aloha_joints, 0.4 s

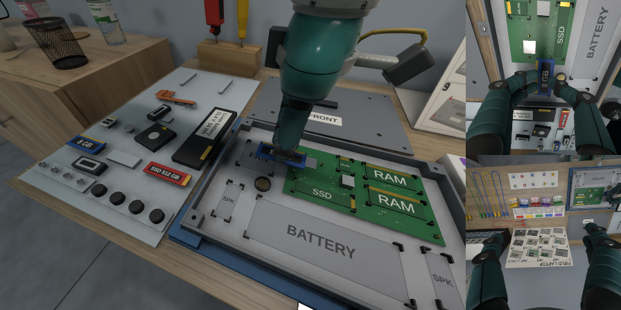R joints 150 92 -101 89 -61 115 119, 398 -388 484, 0 0 -100, 0 100 0, 126, tips 0 -75 146, 12 74 147, -12 74 147. L joints 102 38 -95 114 -97 70 -82, 360 24 63, 0 1 -100, -100 0 0, 12, tips 0 14 146, 12 -15 147, -12 -15 147. Torso joints 452. Base. Head 22 49. Camera 179 29 234, 61 24 -75, 37 -93 0
[1.781, 0.667, -1.656, 1.989, -1.694, 1.213, -1.429, 0.10, 0.000, 0.014, 0.146, 0.012, -0.015, 0.147, -0.012, -0.015, 0.147, 2.619, 1.610, -1.763, 1.555, -1.064, 2.014, 2.085, 1.00, 0.000, -0.075, 0.146, 0.012, 0.074, 0.147, -0.012, 0.074, 0.147, 0.452, 0.000, 0.000, 0.000, 0.379, 0.851]

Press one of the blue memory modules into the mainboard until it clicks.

[1.811, 0.332, -1.593, 1.570, -1.605, 1.258, -1.525, 0.00, 0.000, 0.005, 0.141, 0.012, -0.007, 0.144, -0.012, -0.008, 0.144, 2.617, 1.609, -1.764, 1.555, -1.064, 2.011, 2.084, 1.00, 0.000, -0.075, 0.146, 0.012, 0.074, 0.147, -0.012, 0.074, 0.147, 0.453, 0.000, 0.000, 0.000, 0.379, 0.851]
